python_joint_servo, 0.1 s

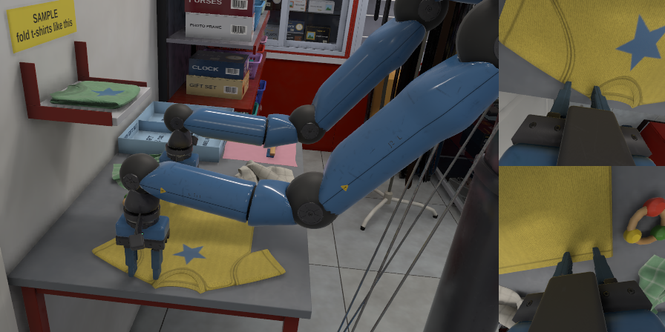R joints -5 30 65 0 -96 -85, 613 -167 841, 0 0 -100, 100 1 0, 41. L joints -8 31 65 0 -95 -81, 611 143 841, 0 0 -100, -100 -1 0, 40. Torso joints 701. Base. Camera 367 850 1443, 6 -90 -43, -99 -9 7
right.servo_j([-0.092, 0.531, 1.136, -0.003, -1.667, -1.486])
right.gripper.move(0.041)
left.servo_j([-0.138, 0.533, 1.131, -0.003, -1.666, -1.421])
left.gripper.move(0.040)
torso.move(0.701)
base.move(0.000, 0.000, 0.000)

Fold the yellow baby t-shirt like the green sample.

right.servo_j([-0.092, 0.531, 1.124, -0.003, -1.653, -1.486])
left.servo_j([-0.138, 0.533, 1.118, -0.003, -1.651, -1.420])
